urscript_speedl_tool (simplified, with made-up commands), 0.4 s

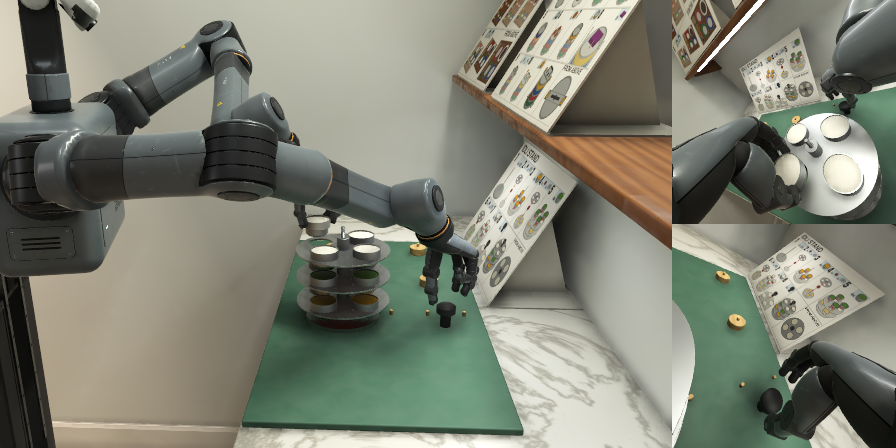R 204 479 1086, 0 100 0, 77 0 63, 56, tips 17 11 124, 27 83 124, 6 83 125, -13 40 67. L -36 356 1148, 0 100 -1, -80 0 -61, 43, tips 17 -16 123, 26 -76 124, 6 -76 124, -14 -43 57. Base. Camera 561, 0 31 95, 100 0 0

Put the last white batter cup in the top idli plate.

right: speedl(in_tool([0.000, 0.000, 0.000, 0.00, 0.00, 0.00]), a=5)
right: rq_move(106)
right: set_thumb([0.000, 0.000, 0.000])
right: set_index([0.000, 0.000, 0.000])
right: set_middle([0.000, 0.000, 0.000])
right: set_ring([0.000, 0.000, 0.000])
left: speedl(in_tool([-0.010, -0.022, 0.028, 0.00, -0.01, -0.06]), a=5)
left: rq_move(179)
left: set_thumb([0.000, 0.000, 0.000])
left: set_index([0.000, 0.000, 0.000])
left: set_middle([0.000, 0.000, 0.000])
left: set_ring([0.000, 0.000, 0.000])
set_base([0.000, 0.000, 0.000])
